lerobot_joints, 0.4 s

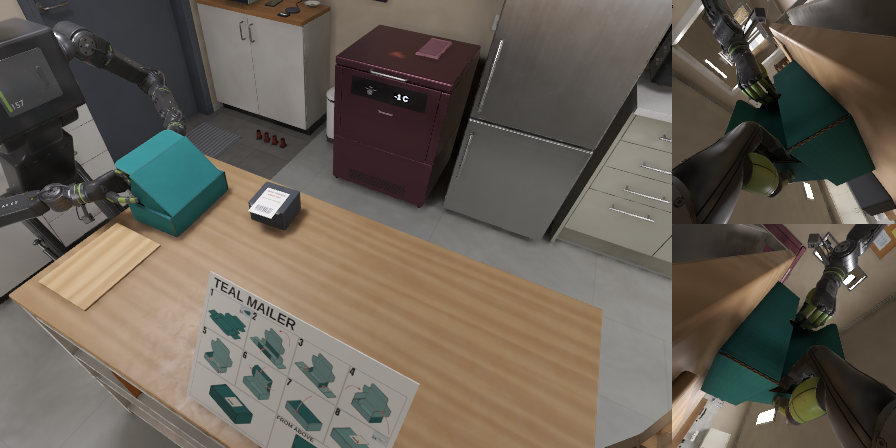R joints 9 32 -45 114 -49 -9 -9, 478 -36 956, 100 8 1, -8 99 9, 2, tips 15 33 124, 17 48 125, 4 51 126, -12 56 121, -28 49 109. L joints -6 46 -21 114 -17 12 -30, 475 180 962, 100 -8 1, 8 99 -10, 0, tips 14 -36 124, 21 -49 124, 3 -50 125, -13 -53 121, -28 -54 110. Torso joints 460. Base. Camera 1353 -508 1702, -32 63 -71, 88 47 3
{"right_j1.pos": 8.7, "right_j2.pos": 31.8, "right_j3.pos": -44.8, "right_j4.pos": 113.9, "right_j5.pos": -49.1, "right_j6.pos": -8.9, "right_j7.pos": -9.2, "right_grip.pos": 2, "right_thumb_x.pos": 14.6, "right_thumb_y.pos": 32.6, "right_thumb_z.pos": 123.8, "right_index_x.pos": 17.4, "right_index_y.pos": 48.4, "right_index_z.pos": 124.7, "right_middle_x.pos": 3.7, "right_middle_y.pos": 50.8, "right_middle_z.pos": 125.6, "right_ring_x.pos": -12.0, "right_ring_y.pos": 55.8, "right_ring_z.pos": 121.2, "right_little_x.pos": -28.4, "right_little_y.pos": 48.9, "right_little_z.pos": 109.0, "left_j1.pos": -6.2, "left_j2.pos": 45.9, "left_j3.pos": -21.1, "left_j4.pos": 114.3, "left_j5.pos": -16.9, "left_j6.pos": 11.5, "left_j7.pos": -29.9, "left_grip.pos": 0, "left_thumb_x.pos": 14.2, "left_thumb_y.pos": -35.9, "left_thumb_z.pos": 124.2, "left_index_x.pos": 20.5, "left_index_y.pos": -48.6, "left_index_z.pos": 123.6, "left_middle_x.pos": 3.4, "left_middle_y.pos": -50.4, "left_middle_z.pos": 125.3, "left_ring_x.pos": -12.7, "left_ring_y.pos": -53.0, "left_ring_z.pos": 120.6, "left_little_x.pos": -27.6, "left_little_y.pos": -54.1, "left_little_z.pos": 109.7, "t1.pos": 460.0, "forward.pos": 0.0, "left.pos": 0.0, "turn_left.pos": 0.0}

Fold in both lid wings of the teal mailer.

{"right_j1.pos": 8.8, "right_j2.pos": 31.9, "right_j3.pos": -44.9, "right_j4.pos": 113.9, "right_j5.pos": -48.9, "right_j6.pos": -9.0, "right_j7.pos": -9.2, "right_grip.pos": 71, "right_thumb_x.pos": 14.6, "right_thumb_y.pos": -2.0, "right_thumb_z.pos": 124.8, "right_index_x.pos": 17.7, "right_index_y.pos": 95.9, "right_index_z.pos": 123.8, "right_middle_x.pos": 3.7, "right_middle_y.pos": 88.0, "right_middle_z.pos": 125.5, "right_ring_x.pos": -12.0, "right_ring_y.pos": 89.9, "right_ring_z.pos": 122.2, "right_little_x.pos": -27.0, "right_little_y.pos": 84.6, "right_little_z.pos": 110.5, "left_j1.pos": -6.1, "left_j2.pos": 45.7, "left_j3.pos": -21.2, "left_j4.pos": 113.6, "left_j5.pos": -16.7, "left_j6.pos": 11.8, "left_j7.pos": -29.6, "left_grip.pos": 0, "left_thumb_x.pos": 22.2, "left_thumb_y.pos": -55.6, "left_thumb_z.pos": 117.3, "left_index_x.pos": 19.9, "left_index_y.pos": -41.6, "left_index_z.pos": 121.1, "left_middle_x.pos": 4.4, "left_middle_y.pos": -45.4, "left_middle_z.pos": 123.3, "left_ring_x.pos": -12.5, "left_ring_y.pos": -51.3, "left_ring_z.pos": 119.9, "left_little_x.pos": -25.6, "left_little_y.pos": -49.1, "left_little_z.pos": 107.7, "t1.pos": 460.0, "forward.pos": 0.1, "left.pos": -0.1, "turn_left.pos": 0.0}
